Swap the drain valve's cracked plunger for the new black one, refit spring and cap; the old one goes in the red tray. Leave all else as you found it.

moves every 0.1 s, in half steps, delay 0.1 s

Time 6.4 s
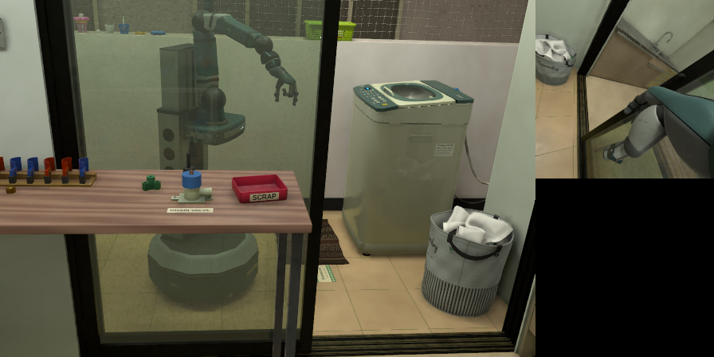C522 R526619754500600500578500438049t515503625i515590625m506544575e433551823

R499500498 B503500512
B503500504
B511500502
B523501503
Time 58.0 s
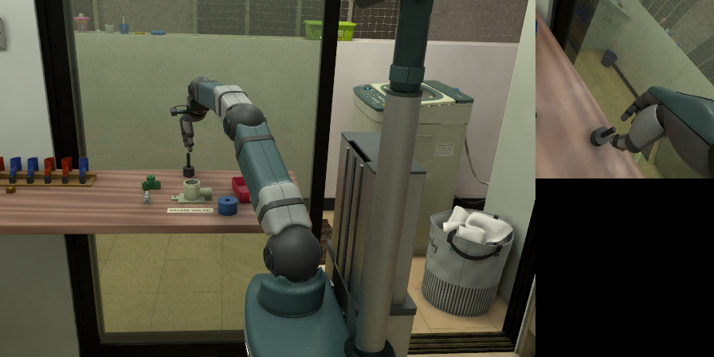C522 R442635642500600500460500592018t515523624i515570625m506543574e493585536

R499530503
R499538503
R498534501
R498524501
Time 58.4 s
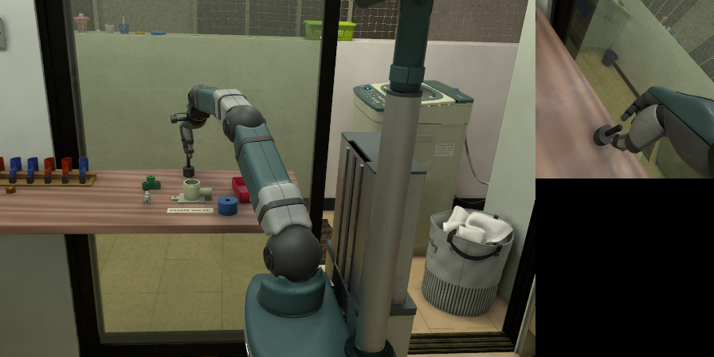C522 R442641643500600500460500592018t515523624i515570625m506543574e493587537

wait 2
R500500500
hold
Rt500506500i500495500
Rt500512500i500490500
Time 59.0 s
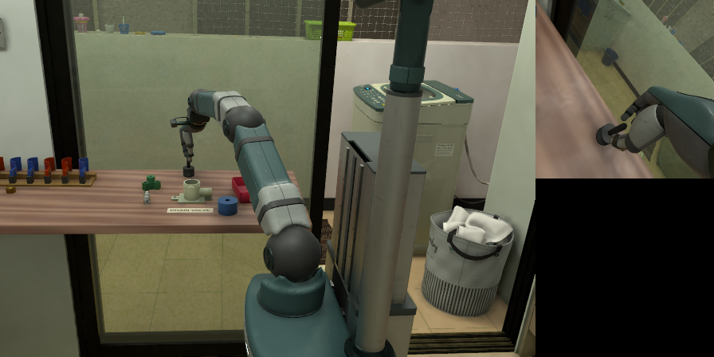C522 R442644643500600500460500592018t515523624i515570625m506543574e493587537

Ri501489500
Rt500503500i500496500
Rt501504499i501495499m500500499
Rt500503500i500496500m500501500
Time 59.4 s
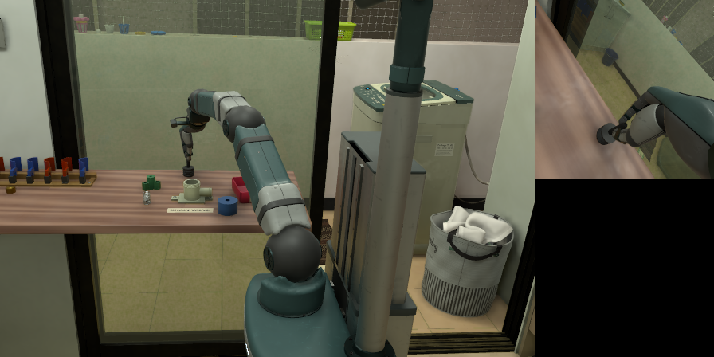C522 R442644643500600500460500592004t515533624i516560625m506543574e493587537

Rt500504499i500496499m500500499
Rt500509497i501492497m500500497
R500498500t501511496i502489496
R500486500t501511496m500500497
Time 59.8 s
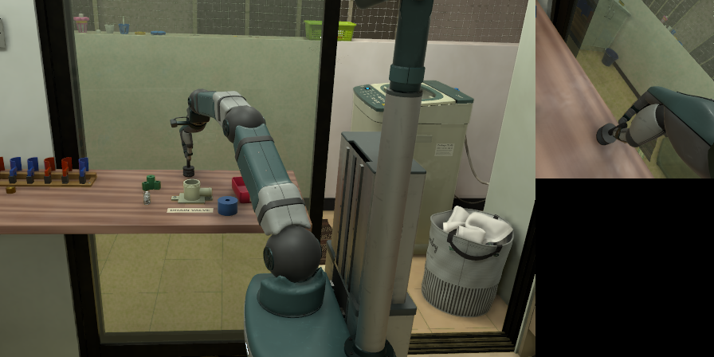C522 R442644643500600500460500592000t515536624i516558625m506544572e493587537

R499468498t502512496i502489496m500500497
R501444497500498500500i502488496m500500497
R502426495m500500497
R504426479m500500497
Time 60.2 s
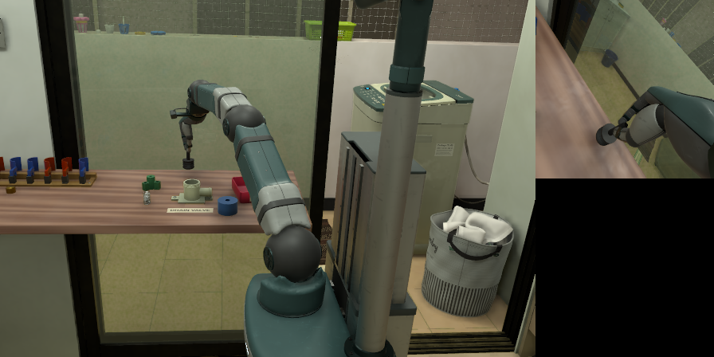C522 R442632642500600500459500591000t515536624i516557625m506544568e493586537

R509432458500498500500t502513496m500500497
R514448434i502488495m500500497
R517464420500498500500m500500497
R519480408500496500500
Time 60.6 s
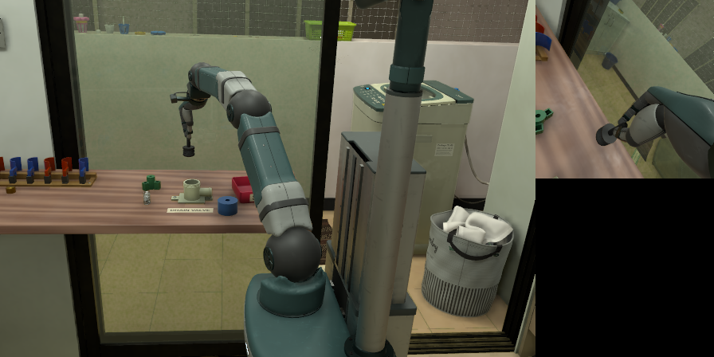C522 R445621630500600501458499591000t515536624i517557625m506544565e498571524

R520492401499496498500
R521500399497496499500m500501498
R520506399497496499500
R518516406497494499500
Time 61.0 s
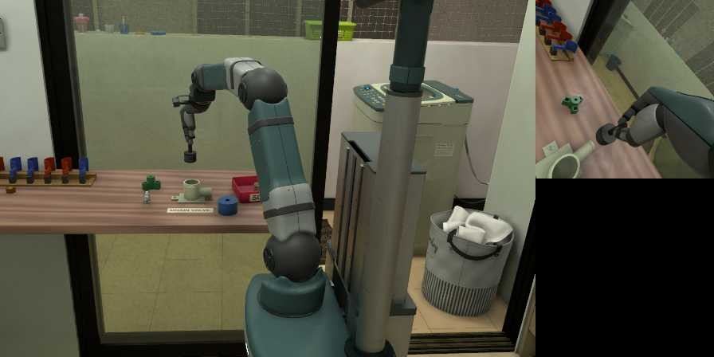C522 R449621608500600501455499589000t515536624i517557625m506545563e505557505

R516526418
R509530447
R503528475500498500500
R500518494
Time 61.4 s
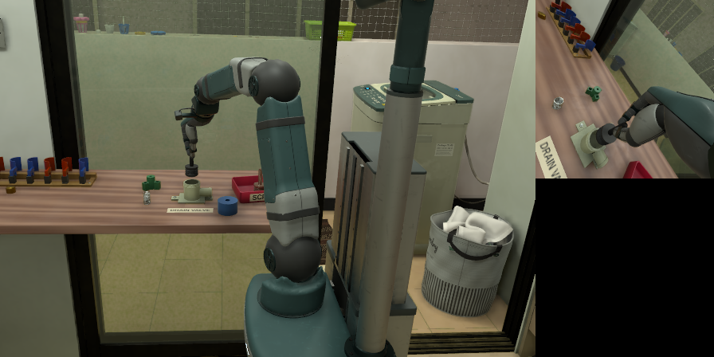C522 R452626596500600501453499588000t515536624i517557625m506545562e509554496

R499506498
R500502500497500499500
R500500500
hold
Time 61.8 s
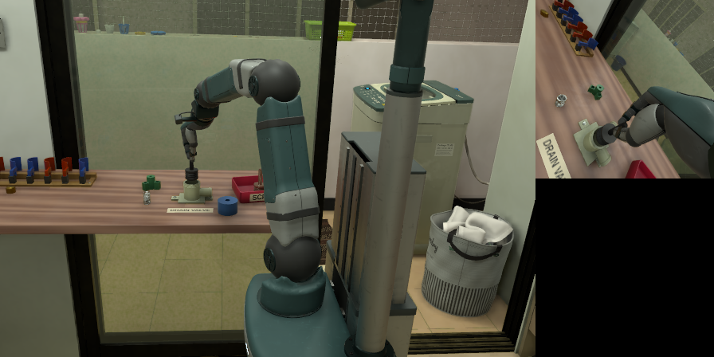C522 R452627595500600500452500588000t515536624i517557625m506545562e509554496

hold
hold
hold
R500508500
R500518500
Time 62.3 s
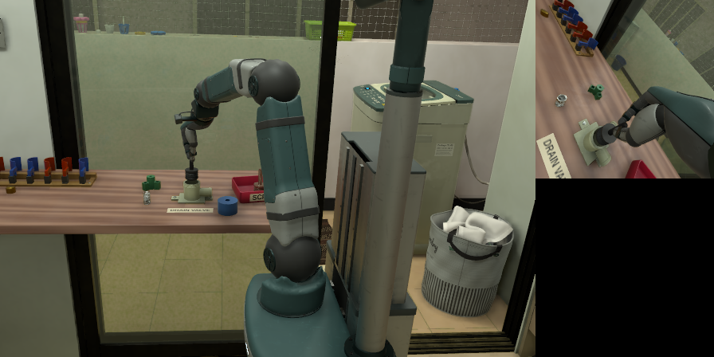C522 R452628595500600500452500588000t515536624i517557625m506545562e509554496

R500524500
R500528500
R500528500
R500532500500500500500
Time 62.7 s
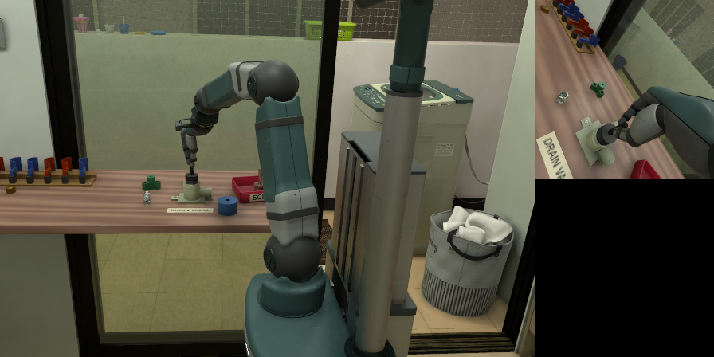C522 R452632595500600500452500588000t515536624i517557624m506545562e509554497

R500536500
R500538500
R500534500
R502528499
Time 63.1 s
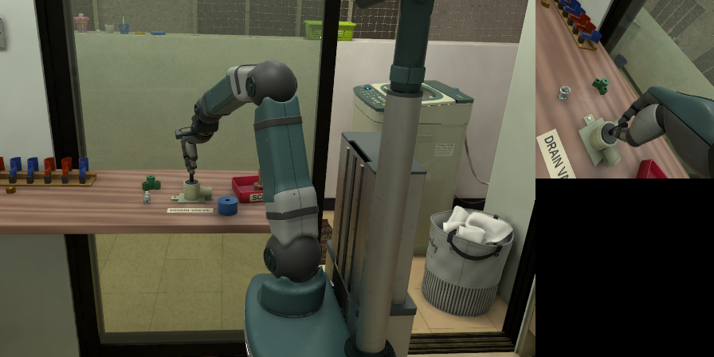C522 R452639595500600500452500588000t515536624i517557624m506545562e508555499

R502518499
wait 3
R500506500t501507498i500494498
Rt500499500i500499500
Rt500498500i500502500
R500506500t500496500i500504500
